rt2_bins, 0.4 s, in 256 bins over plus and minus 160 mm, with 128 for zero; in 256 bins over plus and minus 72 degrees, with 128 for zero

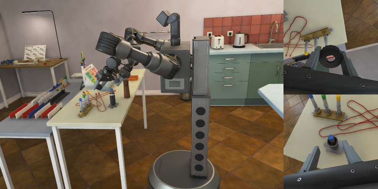R 483 -15 169, 58 36 -73, 53 -85 0, 56. L 528 227 222, 61 -5 -79, 40 88 26, 47. Base. Camera -52 1531 682, 21 -91 -35, -98 -20 -6

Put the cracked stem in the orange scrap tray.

0 151 141 99 128 127 129 164 128 128 128 128 128 128 169 128 128 128
